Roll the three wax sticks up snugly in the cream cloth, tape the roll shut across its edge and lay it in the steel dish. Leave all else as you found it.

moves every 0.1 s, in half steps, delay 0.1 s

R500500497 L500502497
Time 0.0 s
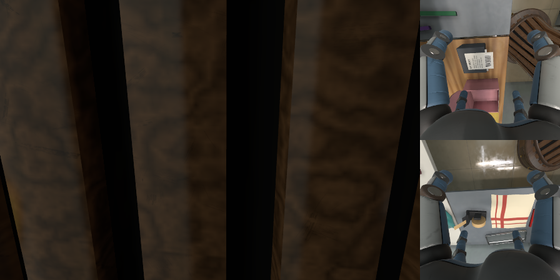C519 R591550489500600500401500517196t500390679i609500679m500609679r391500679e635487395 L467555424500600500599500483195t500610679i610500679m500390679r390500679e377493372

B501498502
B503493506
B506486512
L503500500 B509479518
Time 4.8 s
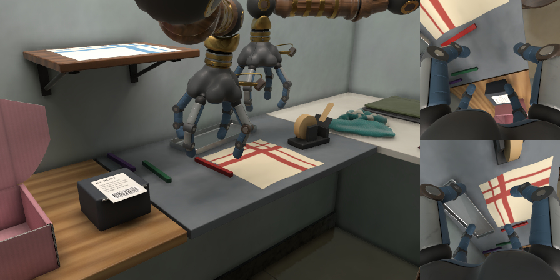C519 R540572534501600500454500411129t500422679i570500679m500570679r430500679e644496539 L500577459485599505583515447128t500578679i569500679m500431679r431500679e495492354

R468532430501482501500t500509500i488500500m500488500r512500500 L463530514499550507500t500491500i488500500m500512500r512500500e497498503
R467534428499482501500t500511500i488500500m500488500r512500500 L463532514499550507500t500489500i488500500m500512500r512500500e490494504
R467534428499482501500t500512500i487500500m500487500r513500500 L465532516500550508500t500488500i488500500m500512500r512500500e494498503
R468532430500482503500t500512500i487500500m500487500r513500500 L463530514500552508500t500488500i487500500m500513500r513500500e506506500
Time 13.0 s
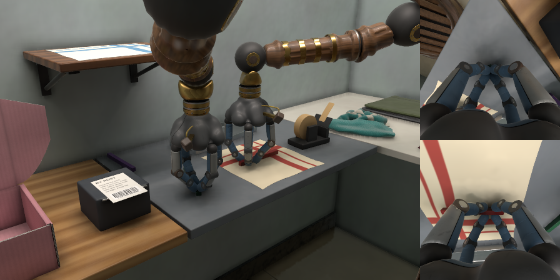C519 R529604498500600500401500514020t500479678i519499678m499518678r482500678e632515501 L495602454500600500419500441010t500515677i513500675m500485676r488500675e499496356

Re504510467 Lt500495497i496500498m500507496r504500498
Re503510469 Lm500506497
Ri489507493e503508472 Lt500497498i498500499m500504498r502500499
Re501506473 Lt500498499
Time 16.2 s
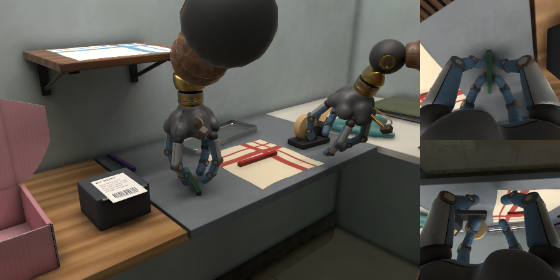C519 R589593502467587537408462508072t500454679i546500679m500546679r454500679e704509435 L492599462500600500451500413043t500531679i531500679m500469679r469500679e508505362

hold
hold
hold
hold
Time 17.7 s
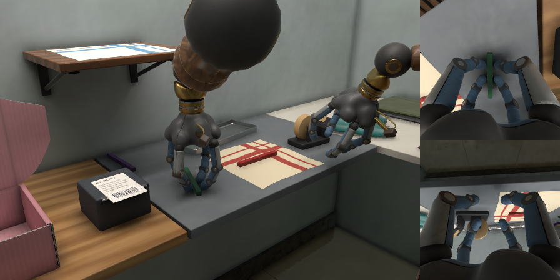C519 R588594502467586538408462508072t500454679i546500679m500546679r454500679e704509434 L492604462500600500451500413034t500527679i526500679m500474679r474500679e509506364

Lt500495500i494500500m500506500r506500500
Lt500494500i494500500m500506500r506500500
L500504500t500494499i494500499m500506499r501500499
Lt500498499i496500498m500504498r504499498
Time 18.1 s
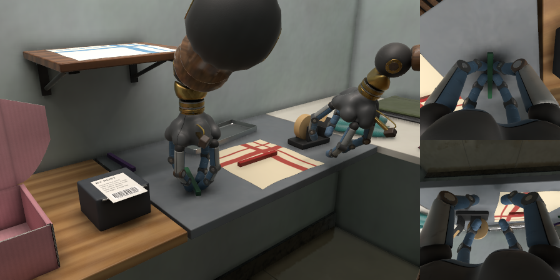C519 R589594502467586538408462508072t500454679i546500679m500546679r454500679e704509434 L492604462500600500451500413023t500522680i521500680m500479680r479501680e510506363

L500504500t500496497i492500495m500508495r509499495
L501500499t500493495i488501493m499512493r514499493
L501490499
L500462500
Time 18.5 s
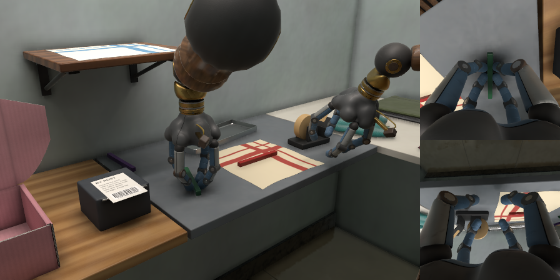C519 R588594502467586538408462508072t500454679i546500679m500546679r454500679e704509434 L492604462500600500451500413020t500521678i519499678m501481678r480501679e509506363

L500438500
L501456499i490502494r511498494
L501486499m497510495
hold
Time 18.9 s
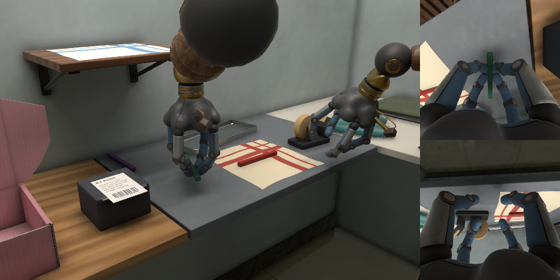C519 R588594502467586538408462508072t500454679i546500679m500546679r454500679e704509434 L492594462500600501451500413019t500520678i519499678m501481678r481501678e508504361

Li490503495
L503502500
hold
hold
L501504501
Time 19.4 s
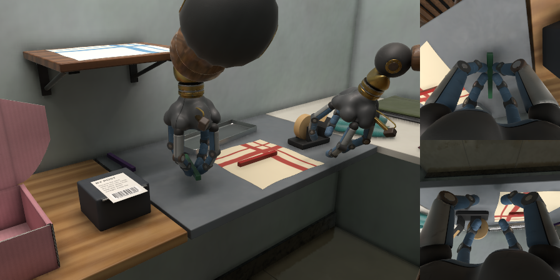C519 R588594502467586538408462508072t500454679i546500679m500546679r454500679e704509434 L492594462500600500451500413019t500520678i519499678m501481678r481501678e508504361

Li490504495m497510494r511496494
hold
L501500499
hold
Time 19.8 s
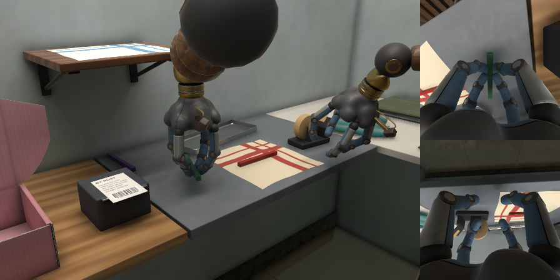C519 R588594502467586538408462508072t500454679i546500679m500546679r454500679e704509434 L492595462500600500451500413019t500520678i519499678m501482678r481501678e508504362

L516502510500510500500e489496509
L541504527500530500500e478494523
L557506539499544501500i490505495m496510495e490506533
L563508542499546501500e519522535
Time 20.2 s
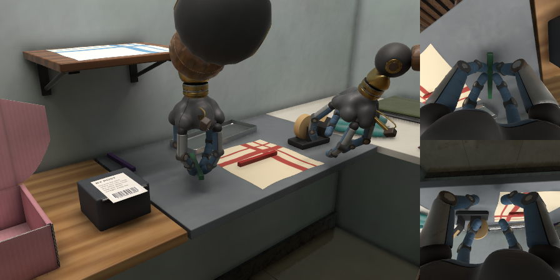C519 R588594502467586538408462508072t500454679i546500679m500546679r454500679e704509434 L498595466500600500438500421019t500520678i519499678m501481678r481501678e506504366

L565508542500546500500e541532535
L563506542500546500500e548534534
L561506541500548500500e550534535
L563506542501548501500e551532536
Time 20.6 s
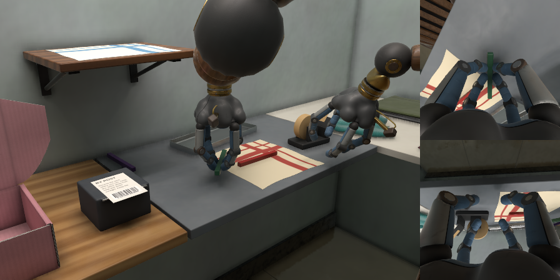C519 R588594502467586538408462508072t500454679i546500679m500546679r454500679e704509434 L512596475500600500414500449019t500520678i519500678m501481678r481501678e516512374

L563506542501546501500e555530538
L563506542500546500500m495510495r511495494e557528539
L561506541500546500500e561526541
L563506542500546500500e564524541
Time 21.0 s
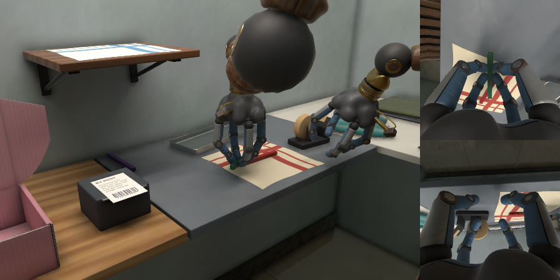C519 R589594502467586538408462508072t500454679i546500679m500546679r454500679e704509434 L524597483500600500402500479019t500520678i519500678m501481678r481501678e525517380

L555512538501542501500e560520536
L544518529501534501500e553514529
L530524518500522500500e541510521
L513528507e527506510
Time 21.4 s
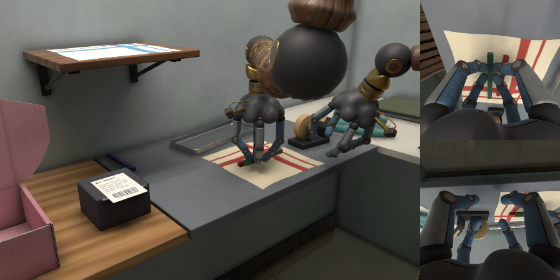C519 R589594502467586538408462508072t500454679i546500679m500546679r454500679e704509434 L536600491500600500401500511020t500520678i519500678m501481678r481501678e539521388

L503522500
L499510499i490506495m494510495
hold
hold
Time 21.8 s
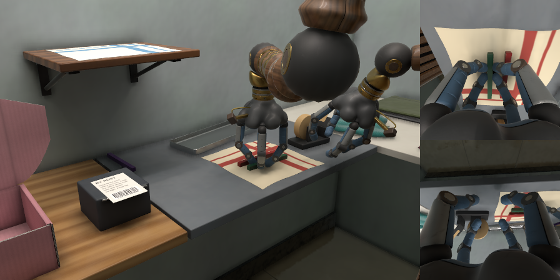C519 R589594502467586538408462508072t500454679i546500679m500546679r454500679e704509434 L538604492500600500401500514020t500520678i519500678m501481678r481501678e543522389

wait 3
L499500499
hold
L499502499
hold
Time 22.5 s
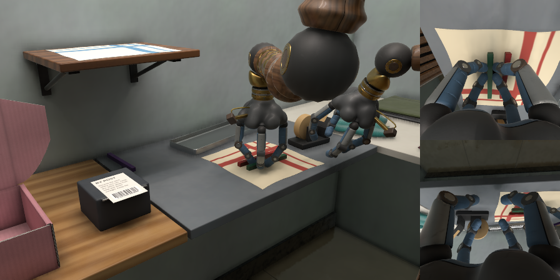C519 R589594502467586538408462508072t500454679i546500679m500546679r454500679e704509434 L537604492500600500401500514020t500520678i519500678m501481678r481501678e542522389

Lt501493496m493510495r511495494
Lt500495498i493504497m496508497r508496496
Lt500498499i498502499m498503499r503499499
Lt500501500i501500500m500499500r499500500
L501500499t500501500i501500500r499500500
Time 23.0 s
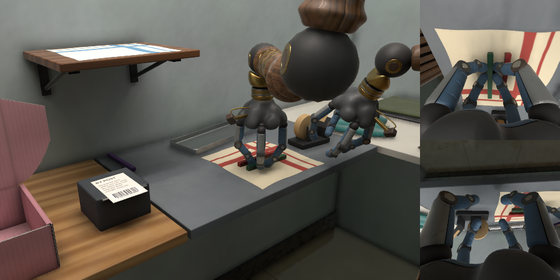C519 R589594502467586538408462508072t500454679i546500679m500546679r454500679e704509434 L537604492500600500401500514021t500521678i520499678m501481679r480501679e542522389

Lt500502500i502500500m500498500r498499500
Lt500502500i502501500m499497500r498499500
Lt500506500i507501500m499492500r493499500
Lt500508500i509501500m499490500r490499500
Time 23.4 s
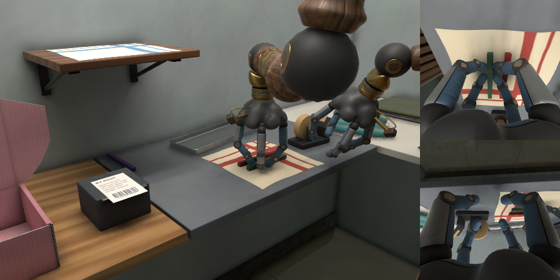C519 R589594502467586538408462508072t500454679i546500679m500546679r454500679e704509434 L537604492500600500401500514028t500524678i523500678m501477679r477501679e542522389

Lt500506500m499492500r492499500
hold
L500500500
L500490500
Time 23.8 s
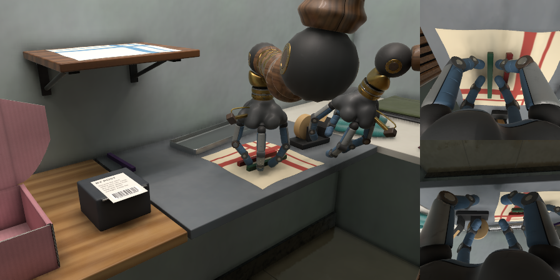C519 R589594502467586538408462508072t500454679i546500679m500546679r454500679e704509434 L537604492500600500401500514041t500530678i530500679m500470679r470500678e542522389

L500478500
L499464499
L494454494501500501500
L472462478506500506500
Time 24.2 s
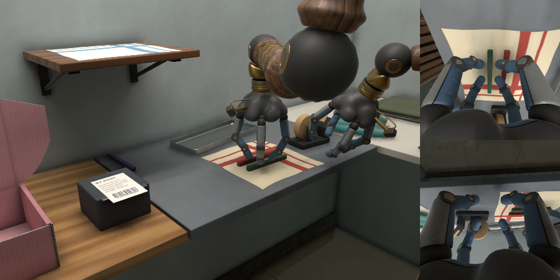C519 R589594502467586538408462508072t500454679i546500679m500546679r454500679e704509434 L537596492499600501401499514041t500530678i530500679m500469679r470500679e541521387

L446480458513498510500
L426494441517498514500
L416502431518498515500e427456394
L410504431520498517500e437450393
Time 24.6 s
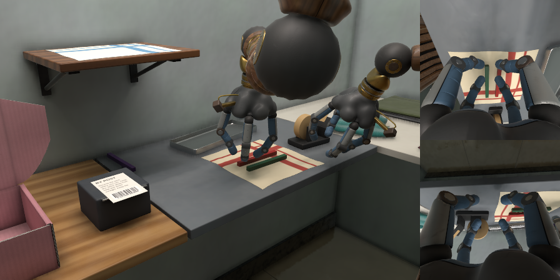C519 R588594502467586538408462508072t500454679i546500679m500546679r454500679e704509434 L523593482491599510401489512041t500530678i530500679m500469679r470500679e531517374

L409504436521498515500e455450400
L408506448521496515500e472456414
L404508464520496517500
L398512481521498518500
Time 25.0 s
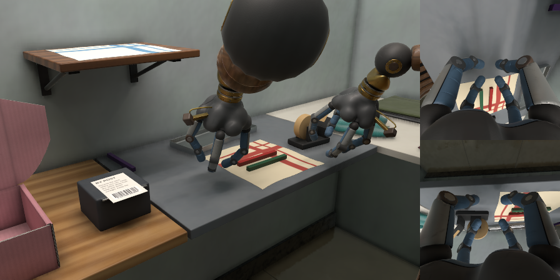C519 R588594502467586538408462508072t500454679i546500679m500546679r454500679e704509434 L502593471478594526403476507041t500530678i530500679m500469679r470500679e520507353

L394512497521498518500
L393512504521496518500
L394514508521496518500
L400514516518498515500
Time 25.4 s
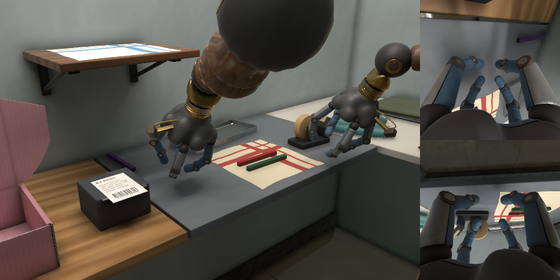C519 R588594502467586538408462508072t500454679i546500679m500546679r454500679e704509434 L475596471465584541408462499041t500530678i530500679m500469679r470500679e518503346

L407514529514498514500
L418514543509498508500
L428514550
L440512553
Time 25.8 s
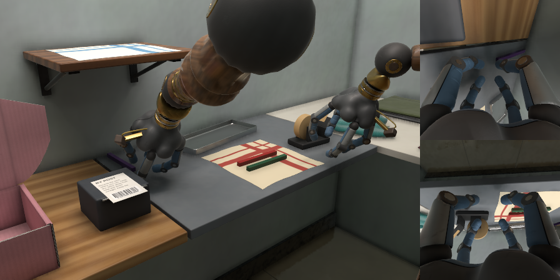C519 R588594502467586538408462508072t500454679i546500679m500546679r454500679e704509434 L455598480460579546410457496041t500530678i530500679m500469679r470500679e514505356

L449510551
L461508543
L473506536
L486504523
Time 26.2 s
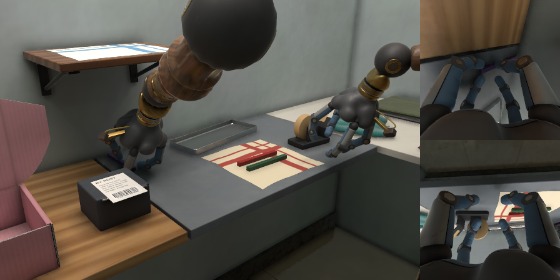C519 R588594502467586538408462508072t500454679i546500679m500546679r454500679e704509434 L446600489460579546410457496041t500530678i530500679m500469679r470500679e509506365

L496502510
L500502503
hold
hold
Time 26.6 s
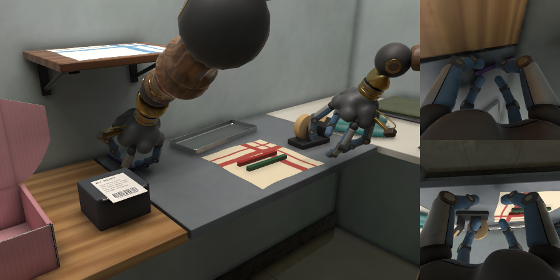C519 R588594502467586538408462508072t500454679i546500679m500546679r454500679e704509434 L445600491460579546410457496041t500530678i530500679m500469679r470500679e507506369

hold
hold
hold
L503500500
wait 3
L503506500t500495500i495500500m500505500r505500500
L503512500t500490500i489500500m500511500r511500500
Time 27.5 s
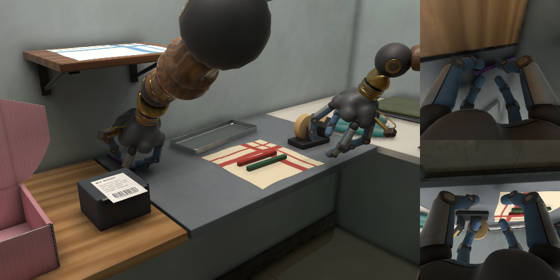C519 R588594502467586538408462508072t500454679i546500679m500546679r454500679e704509434 L445600491460579546410457496041t500530678i530500679m500469679r470500679e508506369

L504510501t500489500i488500500m500511500r512500500
L503508500t500499500i497500499m500503499r503500499
L503506500t500496498i493500496m500507496r507500496
L503504500
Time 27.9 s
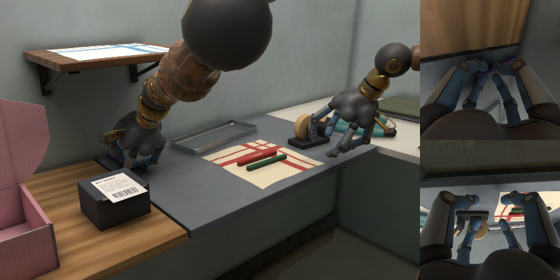C519 R588594502467586538408462508072t500454679i546500679m500546679r454500679e704509434 L446602492460579546410457496024t500522679i521500678m499478678r479500678e508507369

Lt500495498i494500497m501506497
Li495499498m501505498r503500499
hold
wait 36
L511502489
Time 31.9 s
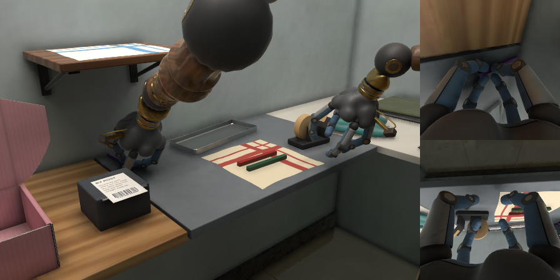C519 R588594502467586538408462508072t500454679i546500679m500546679r454500679e704509434 L446602492460579546410457496016t500517676i519502677m498481677r485500675e508507370

L525502474
L539500460500498500500
L552500450499496499500
L560500444497494497500
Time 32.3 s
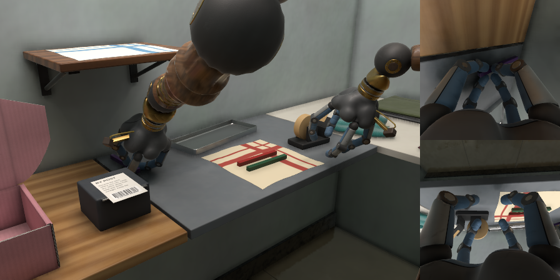C519 R588594502467586538408462508072t500454679i546500679m500546679r454500679e704509434 L451603486459579546410457495016t500517676i518502677m498481677r485500675e512507364

L565502443496494496500
L569502444496494496500
L572502444496492496500
L576502446496492496500
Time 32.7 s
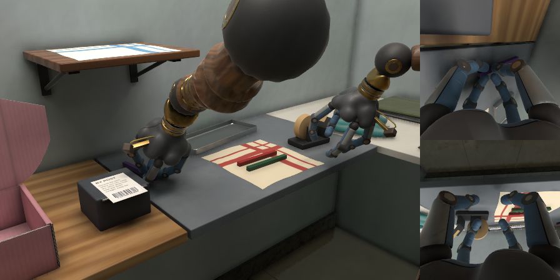C519 R588594502467586538408462508072t500454679i546500679m500546679r454500679e704509434 L466602472459581542409458491016t500517676i518502677m498481677r485500675e524507349

L579502446496490496500
L579504446496490496500
L577504447496490496500
L575502447496490496500
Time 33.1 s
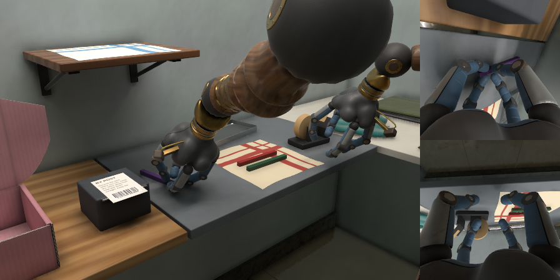C519 R588594502467586538408462508072t500454679i546500679m500546679r454500679e704509434 L481603461458583537409460486016t500517676i518502677m498481677r485500675e531505341

L570502451496492496500
L546504470
L517504489499498499500
hold
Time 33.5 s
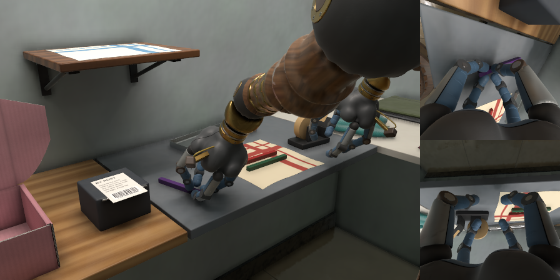C519 R589594502467586538408462508072t500454679i546500679m500546679r454500679e704509434 L495603450458584533409462482016t500517676i518502677m498481677r485500675e539502333

hold
hold
hold
hold
hold
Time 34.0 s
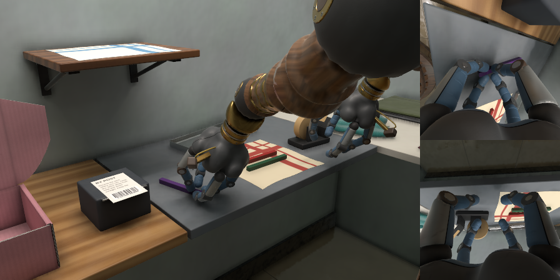C519 R589594502467586538408462508072t500454679i546500679m500546679r454500679e704509434 L495603450458585532409462481016t500517676i518502677m498481677r485500675e538502333

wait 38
L500494500497500494500
L499488501493500490500t500503501i500498500m502500500r496500501
L494492506489500486500t500509502i507498501m502494501r490500503
L489498511486500480500t500512502i511498502m502490502r486500503
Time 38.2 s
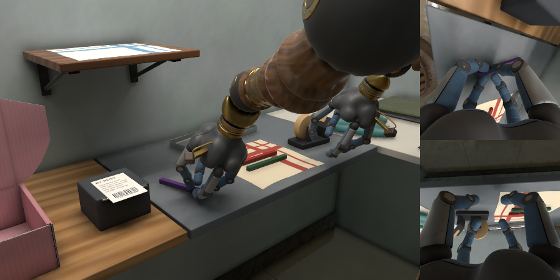C519 R589594502467586538408462508072t500454679i546500679m500546679r454500679e704509434 L495601451464589528407467483021t500520677i520502677m498480677r482500676e534502335

L482500516481498476500i510498502m502490502
L477502517480498475500t500505501
L478502520480500472500r497500501
L478502520479500470500i501500500m500499500
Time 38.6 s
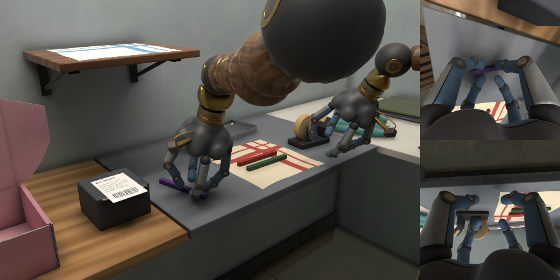C519 R588594502467586538408462508072t500454679i546500679m500546679r454500679e704509434 L490601454482597514402484486040t500530679i530500679m500470679r471500678e527507346

L479502519479500473500
L483502517481498476500
L490502510487498485500
L496502504494500494500
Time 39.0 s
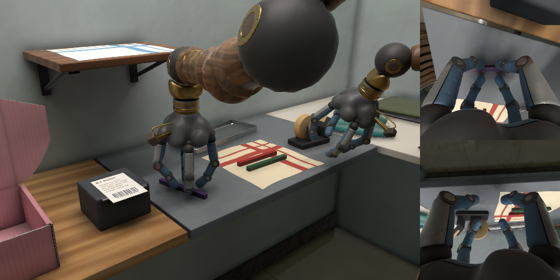C519 R588594502467586538408462508072t500454679i546500679m500546679r454500679e704509434 L488602457500600500401500486040t500530679i530500679m500470679r470500679e524512361

hold
hold
hold
hold
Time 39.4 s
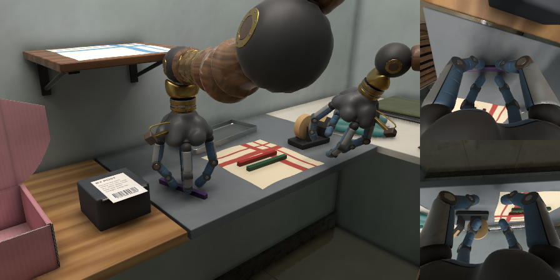C519 R588594502467586538408462508072t500454679i546500679m500546679r454500679e704509434 L487602457500600500401500487040t500530679i530500679m500470679r470500679e524512362

hold
L500512497t500495500i495500500m500505500r505500500
L500520494
L501514496t500495500i495500500m500505500r505500500
Lt500495500i494500500m500506500r506500500
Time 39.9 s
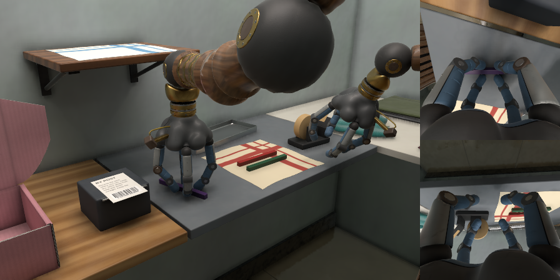C519 R588594502467586538408462508072t500454679i546500679m500546679r454500679e704509434 L487604457500600500401500487032t500526679i526500679m500474679r474500679e524512362

Lt500495500i495500500m500505500r505500500
L500502500500502500500t500495500i495500500m500505500r505500500
Li494500500m500506500r506500500
L500504500500500500500t500497499i496500498m500505498r504500498
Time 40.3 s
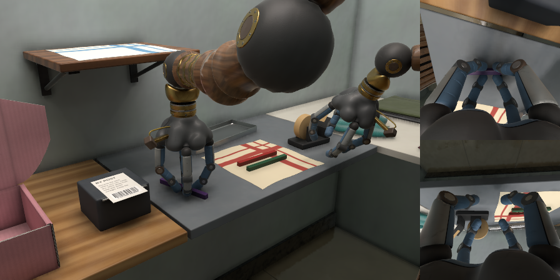C519 R589594502467586538408462508072t500454679i546500679m500546679r454500679e704509434 L487604457500600500401500487024t500521680i522500680m500478680r478500680e524512362

L501500499t500495496i492500495m500509495r508500495
L501492499t500491494i488500492m500512492r512500492
L500462500t500492495r511501493
L500440500i490498495m501509495r510502495
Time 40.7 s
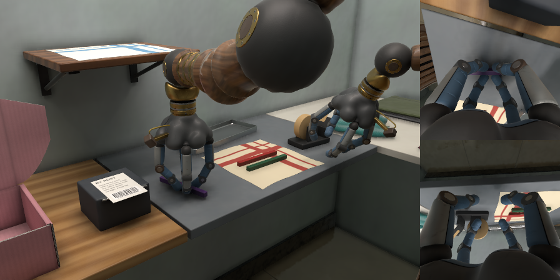C519 R588594502467586538408462508072t500454679i546500679m500546679r454500679e704509434 L487602456500600500401500487019t500520678i519502678m499481678r481498678e524512362

L501456499m502509496r509503496
L503486500i491497496r509504496
hold
hold
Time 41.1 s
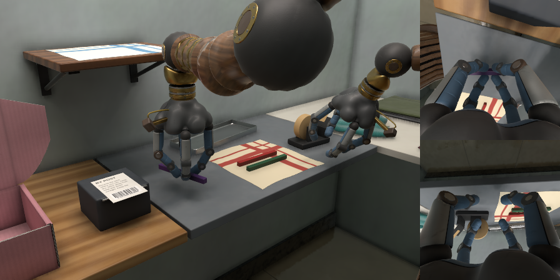C519 R588594502467586538408462508072t500454679i546500679m500546679r454500679e704509434 L487594456500600500401500487019t500519678i519501678m499481678r481499678e523511360

hold
Li491496495m503509495r509505495
L521502513500488500500
L557504531500468500500
L582506545500454500500
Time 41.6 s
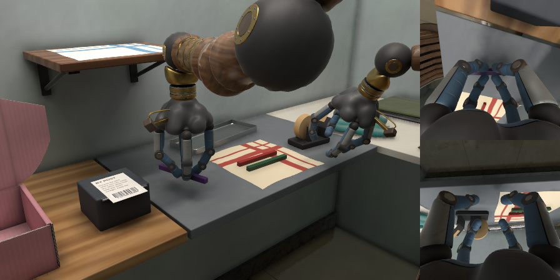C519 R588594502467586538408462508072t500454679i546500679m500546679r454500679e704509434 L489594457500600500401500484019t500520678i519501678m499481678r481499678e525512361

L588506547499450501500
L587506549499450501500
L585506547500450500500i491495496m505509495r509506495
L585506547500450500500
